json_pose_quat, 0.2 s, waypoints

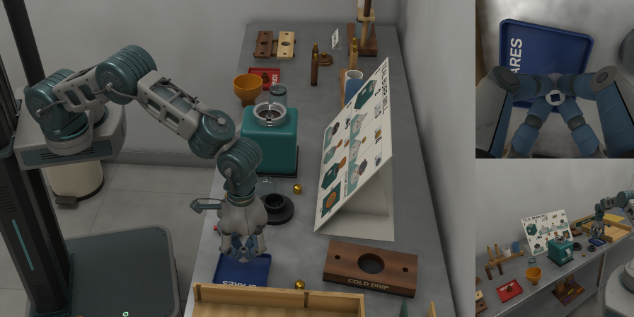R 423 -488 65, 0 0 -100, 83 56 0, 14, tips 0 -16 157, 17 0 157, 0 18 157, -16 0 157. Base. Camera 288 -1358 1057, 11 76 -64, 98 -17 -3
{"arm": {"position": [0.423, -0.488, 0.065], "rotation": [0.000, 0.469, 0.883, 0.001], "gripper": 0.014, "thumb": [0.000, -0.016, 0.157], "index": [0.017, 0.000, 0.157], "middle": [0.000, 0.018, 0.157], "ring": [-0.016, 0.000, 0.157]}, "base": [0.000, 0.000, 0.000]}

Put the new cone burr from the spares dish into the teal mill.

{"arm": {"position": [0.437, -0.451, 0.106], "rotation": [0.000, 0.480, 0.877, 0.001], "gripper": 0.000, "thumb": [0.000, 0.003, 0.146], "index": [-0.012, 0.000, 0.139], "middle": [0.000, -0.010, 0.140], "ring": [0.012, 0.000, 0.139]}}
